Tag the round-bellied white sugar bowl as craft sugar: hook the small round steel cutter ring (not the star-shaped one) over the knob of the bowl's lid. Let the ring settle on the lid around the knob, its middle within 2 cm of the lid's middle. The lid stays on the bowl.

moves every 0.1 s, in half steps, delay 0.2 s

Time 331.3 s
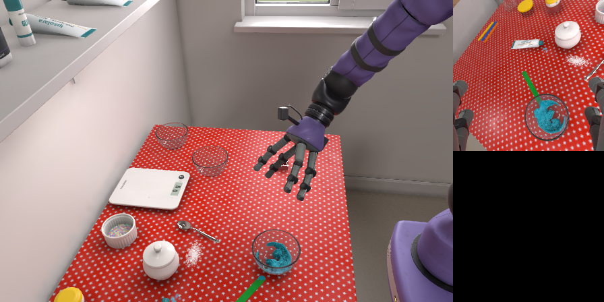C537 R523636405443566451464533587126t518426647i518574647m482574647r482426647e594532392

hold
R499504512500504500500t500506500i500494500m500494500r500506500
R499512531503508501500t500512500i500489500m500489500r500511500
R500522553505514502500t500511500i500489500m500489500r500511500
R500528572507520501500t500509499i500490499m500490499r500510499
R502534587507524501500t500506500i500489500m500489500r500511500
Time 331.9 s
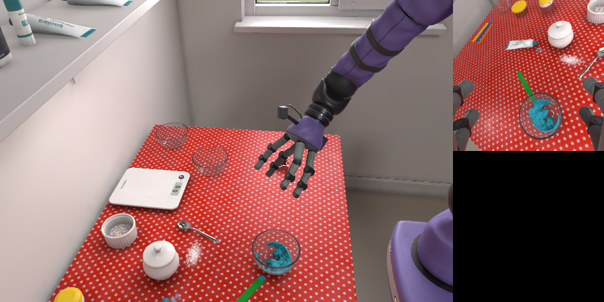C537 R523638410441567455468532589113t518435647i518565647m482565647r482435647e593533394

R505538594508528503500t500505500i500489500m500489500r500511500
R509538597510528502500t500505500i500488500m500488500r500512500
R513538597510528502500t500507500i500491500m500491500r500509500
R516536598510528502500t500508500i500496500m500496500r500504500
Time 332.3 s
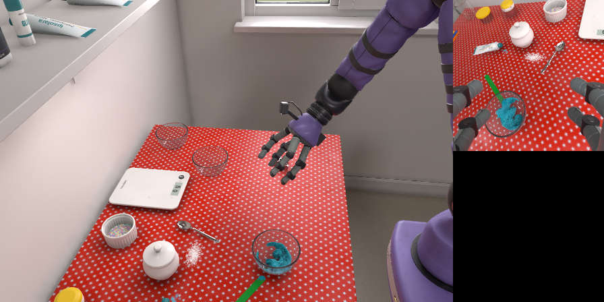C537 R524646430432568471485527595092t518444647i518552647m482552647r482448647e591536403

R519536597510528502500t500508500i500497500m500497500r500503500
R522536598510528502500t500500501i500493500m500493500r500507500
R526536596510528502500t500509500i500478497m500478497r500522497
R530534596510530502500t500502500i500501500m500501500r500499500
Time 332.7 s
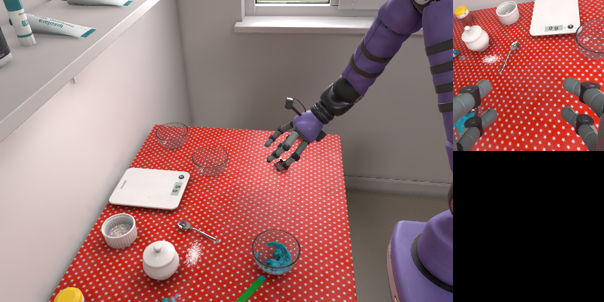C537 R527654453427568490505520598075t518453647i518545647m482545647r482455647e589542414

R534532594510528502500t500502499i500507500m500507500r500493500
R536532594510528502500
R537530593510528502500
R541530591510528502500
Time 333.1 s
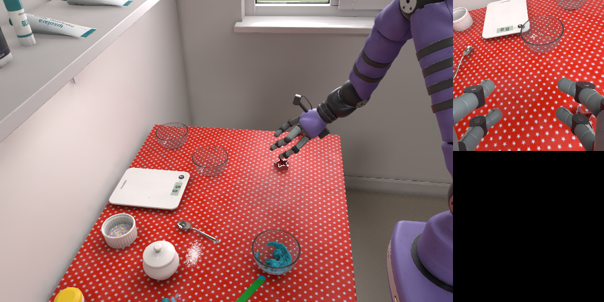C537 R534662475426567511526513596069t518456647i518541647m482541647r482459647e590549424

R545530590510530502500
R549528590510530502500
R551526589510528502500
R555526587510528502500e516538536
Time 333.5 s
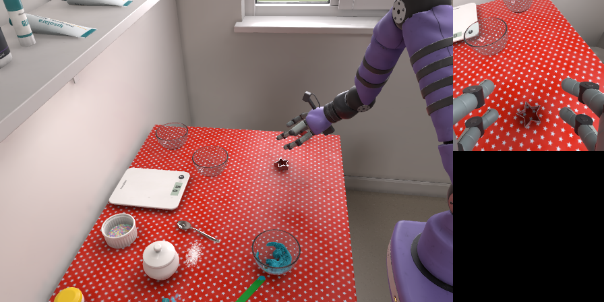C537 R544669496430564531546508588072t518456646i518544646m482544646r482456646e592556434

R556526585511530504500
R556522576510528502500
R550520567507524501500
R543516555507520501500
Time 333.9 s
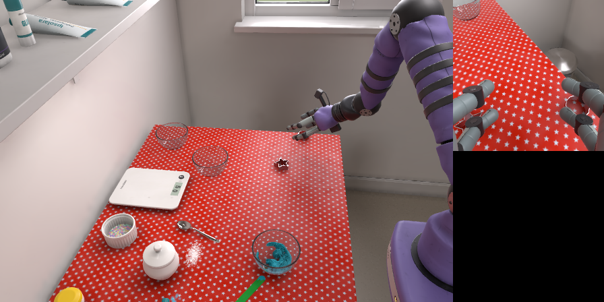C537 R556675516437560550564503577072t518456646i518544646m482544646r482456646e595565442

R537512543507516501500
R527506530505512502500
R518506520503508501500
R510504513502506499500
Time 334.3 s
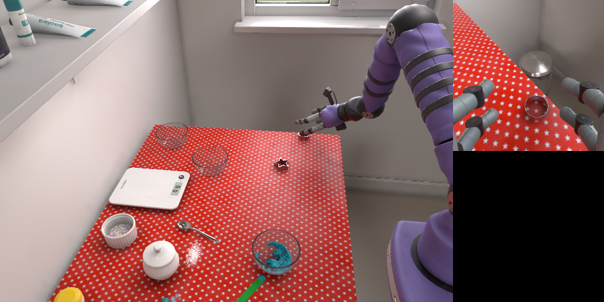C537 R566678528444557561574500567072t518456646i518544646m482544646r482456646e596571447

hold
hold
hold
R498502501t500501500i500499500m500499500r500501500
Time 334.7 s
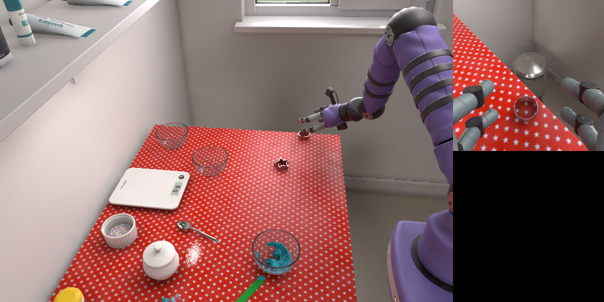C537 R568679530447556563576500565072t518456646i518544646m482544646r482456646e596573448

R491516504t500507500i500494500m500494500r500506500
R485532511
R482540515t500508499i500488499m500488499r500512499
R484542514t500501500i500498500m500498500r500502500
R486534513t500501500i500499500m500499500r500501500
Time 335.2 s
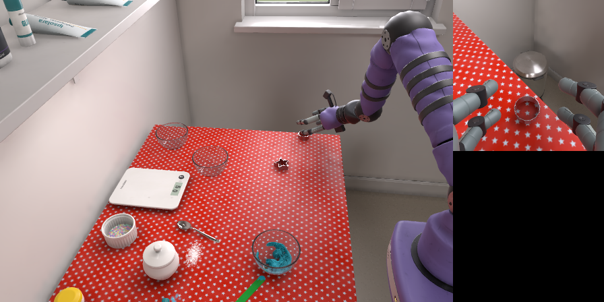C537 R566683532447556563576500565062t518461646i518540646m482540646r482460646e595576449

R490526511t500512499i500485498m500485498r500515498e501526513
R493518508t500502500i500498500m500498500r500502500
R495512504t500504500i500493500m500493500r500507500
Rt500496501i500506501m500506501r500494501
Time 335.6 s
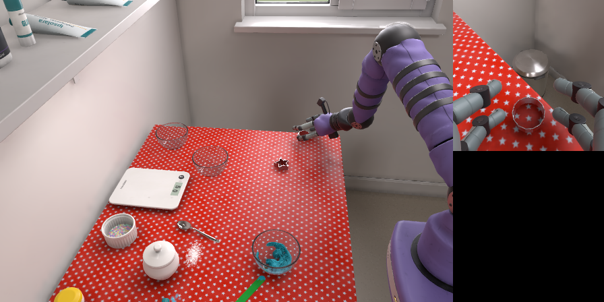C537 R563691535447556563576500565050t518467646i518533646m482533646r482467646e593584453

hold
hold
R500500500t500506500i500496500m500496500r500504500
R501502502t500511500i500491500m500491500r500509500
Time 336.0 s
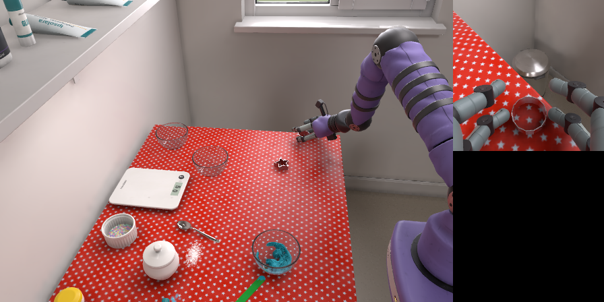C537 R562692535447556563576500565048t518467647i518531646m482531646r482469646e593585453

Rt500503500i500496500m500496500r500504500
R500502500t500506498i500490498m500490498r500510498
Rt500508497i500487496m500486496r500514496
Ri500488497
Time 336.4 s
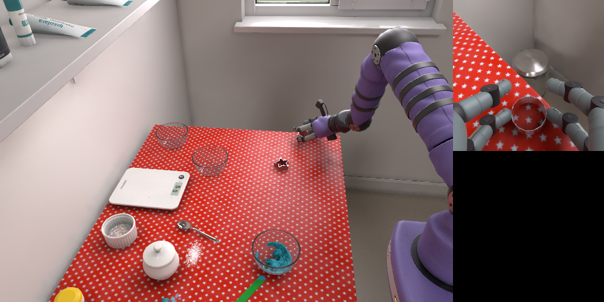C537 R562692535447556563576500565036t518475647i518527646m482527646r482472646e593586454

hold
Rt500501500i500498500
R502498499
R500480500
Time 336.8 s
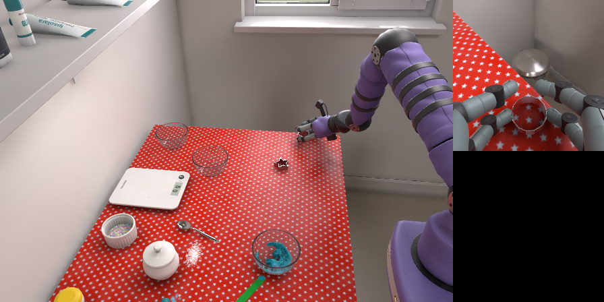C537 R562693535447556563576500565016t518482644i518514643m482526646r482474646e593586454

R497458499
R490436492500498500500
R477424482500494500500
R457424469500490500500
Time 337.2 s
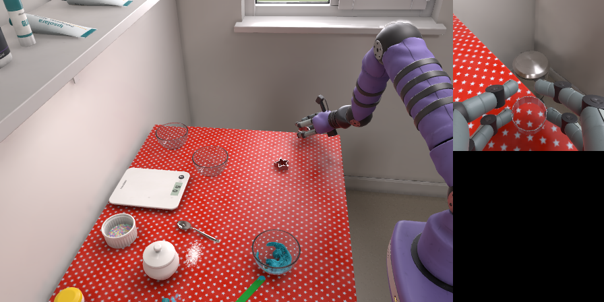C537 R561684535446556563576500565016t518482644i518514643m482526646r482474646e593579450

R441434456500486500500
R430448448498484501500
R426458443498482501500
R423468441500482500500e484468470
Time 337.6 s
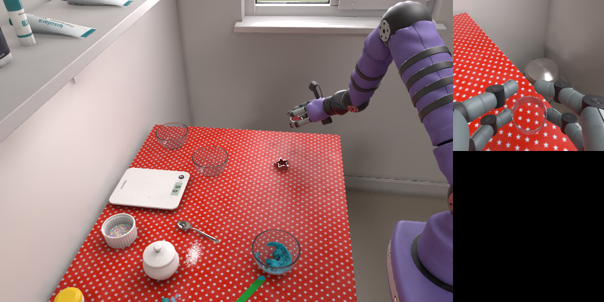C537 R551671527441556559571500571016t518482644i518514643m482526646r482474646e591569444

R421474437500482500500
R425478435500482500500
R424482433500482500500
R423486432500482500500
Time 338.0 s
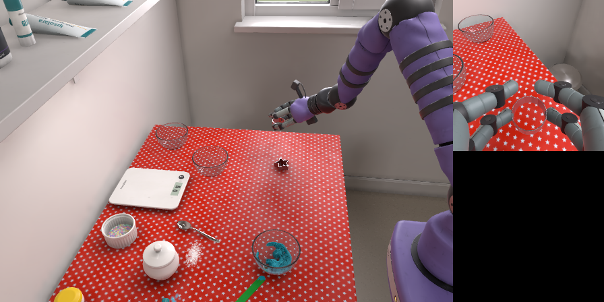C537 R533664513434556550560500580016t518482644i518514643m482526646r482474646e587561437

R425488431500482500500
R426488428500482500500
R430490426498482501500e481488478
R430492426498484501500e482490480
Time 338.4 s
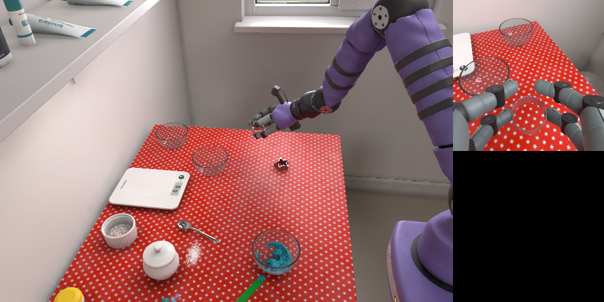C537 R516661497428556541549499587016t518482644i518514643m482526646r482474646e580557430

R431494426500484500500
R432496421500482500500
R434496422500482500500
R438496421500482500500
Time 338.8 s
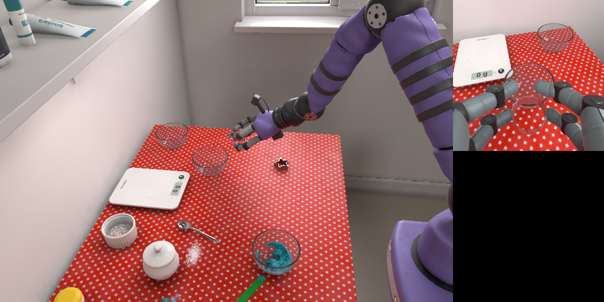C537 R500659480423556531537500593016t518482644i518514643m482526646r482474646e575554425

R436498417500484500500
R436498417500484500500e477498478
R437498419500482500500
R441500419500482500500
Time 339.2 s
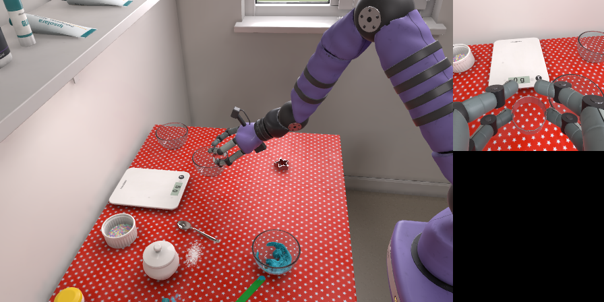C537 R485659461420556520525500597016t518482644i518514643m482526646r482474646e568553418

R442502414500482500500
R445502413500484500500
R449502411500484500500
R454504409500482500500e478504479
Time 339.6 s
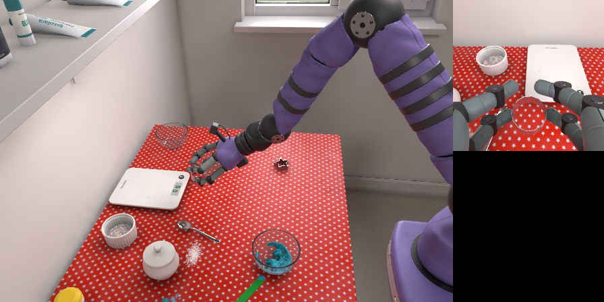C537 R472659442418556509511500599016t518482644i518514643m482526646r482474646e563554413

R458504407499482498500e478506481
R462506405499482498500e476506476
R465508404500482500500e475508474
R472508414498484501500
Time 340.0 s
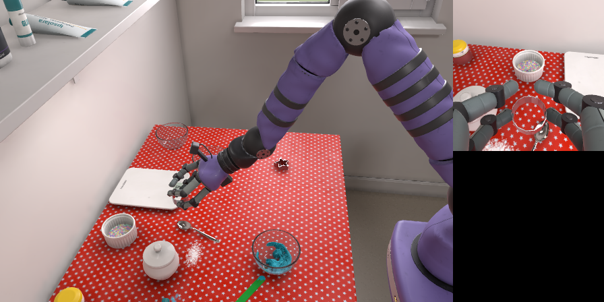C537 R462660421418557498498500600016t518482644i518514643m482526646r482474646e557554407

R480506426498486501500
R484506439500488500500
R489508452500490500500
R494508468500494500500
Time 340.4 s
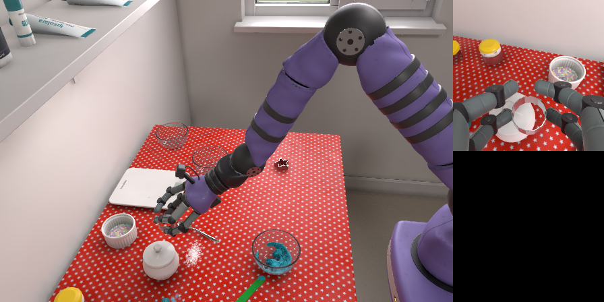C537 R456662402418557488486500599016t518482644i518514643m482526646r482474646e552556402

R497506479500496500500
R498502490
R499500498
hold
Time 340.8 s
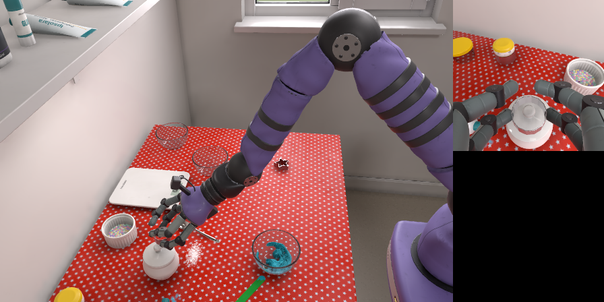C537 R455663395419557485482500598016t518482644i518514643m482526646r482474646e549557399

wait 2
R490506498
R480514496
R481524497
R488530499
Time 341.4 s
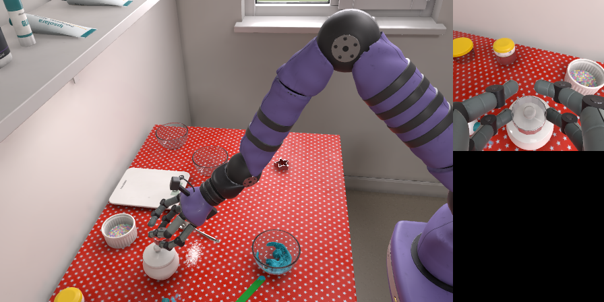C537 R454664395419557485482500598016t518482644i518514643m482526646r482474646e548558399

R495528498e481522506
R497526499e485518507
R500520500e488516503
R500514500
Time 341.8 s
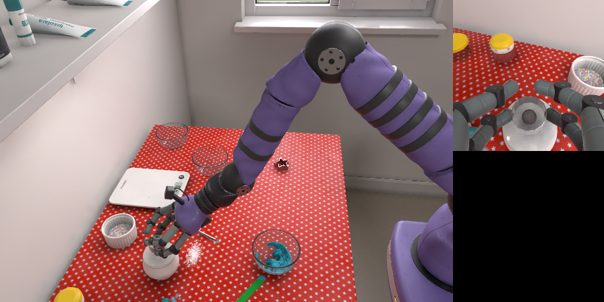C537 R451670395419557485481500598016t518482644i518514643m482526646r482474646e543563399

R500510500
R500506500
hold
R502500499
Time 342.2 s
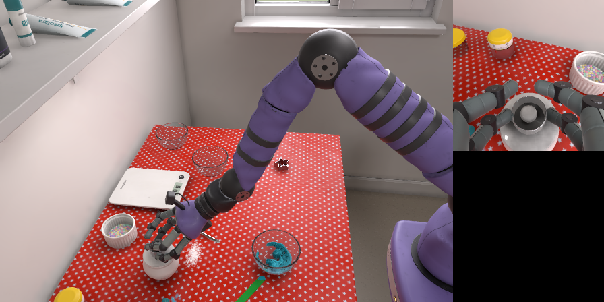C537 R450674395419557485482500598016t518482644i518514643m482526646r482474646e541566400

hold
hold
R500500500r500512497
R497500499t500492502i500509503m500497500r500503500
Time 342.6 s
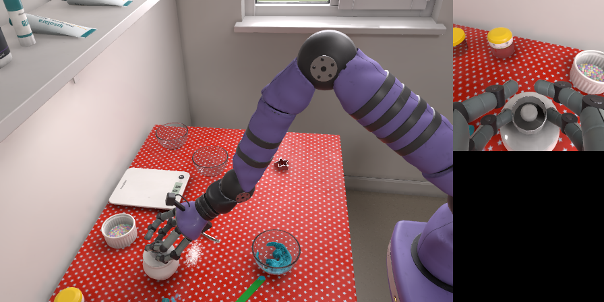C537 R450674395419557485482500598016t518482644i518514643m482526646r482474646e541566400

R497498499t500477503i500526504m500514501r500486501
R500494500t500468502i500536503m500525501r500475501
R505484502t500475500i500529500m500525500r500474500
R512472503r500484499
R524456505
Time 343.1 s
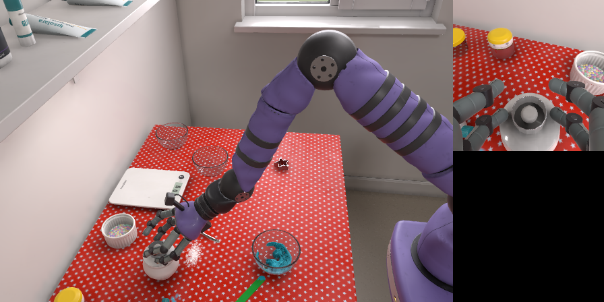C537 R450674395419557485482500598060t518460647i518536648m482538647r482463647e541565400

R536446506
R545440508t500499500i500501500
R552442509e560448501
R551452510e556456503
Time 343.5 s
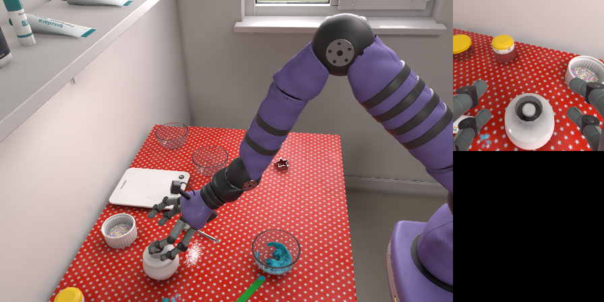C537 R457663396419557485482500598089t518448646i518552646m482553647r482447646e551555399

R541464508
R530474504
R521482504
R511490504
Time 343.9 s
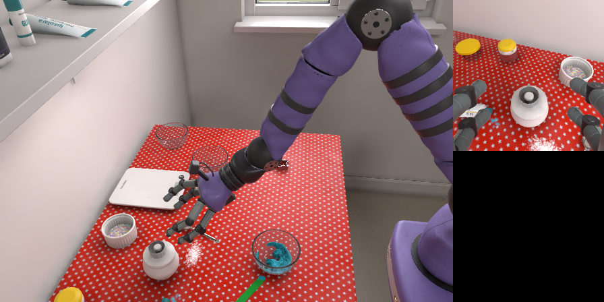C537 R466654398419557485482500598089t518447646i518553646m482553647r482447646e560548399

R503498501
hold
hold
hold
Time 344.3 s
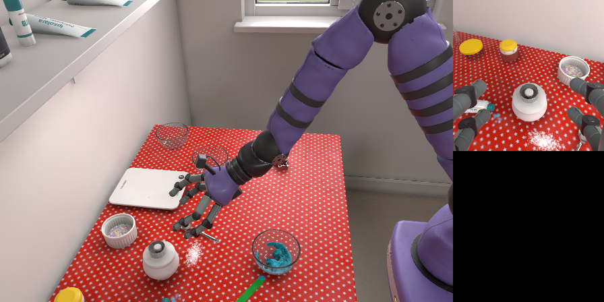C537 R469652398419557485482500598089t518447646i518553646m482553647r482447646e563546398

hold
hold
hold
hold
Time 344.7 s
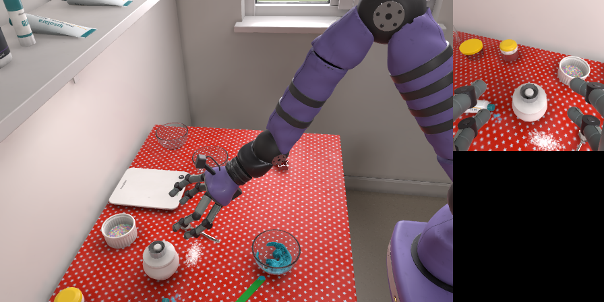C537 R469652398419557485482500598089t518447646i518553646m482553647r482447646e563546398

hold
hold
hold
hold
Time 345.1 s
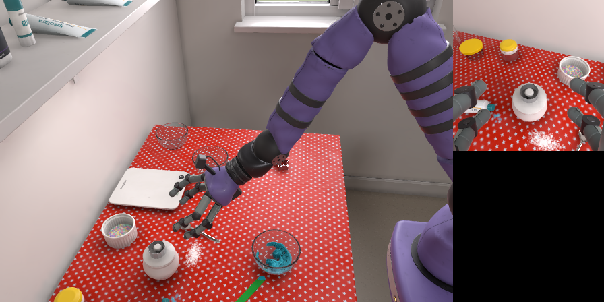C537 R469652398419557485482500598089t518447646i518553646m482553647r482447646e563546398

done
